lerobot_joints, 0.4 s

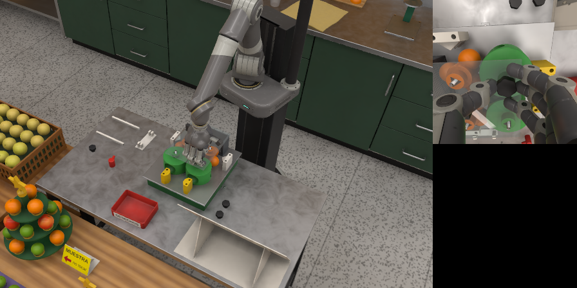R joints -30 20 -16 120 -4 47 -13, 492 126 197, 0 0 -100, 99 16 0, 25, tips 0 -23 175, 30 11 175, 0 26 178, -30 9 175. Torso joints 812. Base. Camera 1385 1008 1572, -52 -46 -72, -69 72 4
{"j1.pos": -30.4, "j2.pos": 20.4, "j3.pos": -16.1, "j4.pos": 120.2, "j5.pos": -3.7, "j6.pos": 47.2, "j7.pos": -13.1, "grip.pos": 17, "thumb_x.pos": 0.0, "thumb_y.pos": -22.8, "thumb_z.pos": 175.0, "index_x.pos": 30.3, "index_y.pos": 10.9, "index_z.pos": 175.0, "middle_x.pos": 0.0, "middle_y.pos": 25.9, "middle_z.pos": 178.4, "ring_x.pos": -30.3, "ring_y.pos": 9.3, "ring_z.pos": 174.5, "t1.pos": 811.6, "forward.pos": 0.0, "left.pos": 0.0, "turn_left.pos": 0.0}

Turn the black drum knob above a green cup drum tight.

{"j1.pos": -40.5, "j2.pos": 22.2, "j3.pos": -27.6, "j4.pos": 119.6, "j5.pos": 2.1, "j6.pos": 48.6, "j7.pos": 32.0, "grip.pos": 7, "thumb_x.pos": 0.0, "thumb_y.pos": -6.7, "thumb_z.pos": 168.9, "index_x.pos": 30.3, "index_y.pos": 10.5, "index_z.pos": 174.8, "middle_x.pos": 0.0, "middle_y.pos": 11.5, "middle_z.pos": 174.4, "ring_x.pos": -30.3, "ring_y.pos": 9.3, "ring_z.pos": 174.3, "t1.pos": 810.9, "forward.pos": 0.0, "left.pos": 0.0, "turn_left.pos": 0.0}
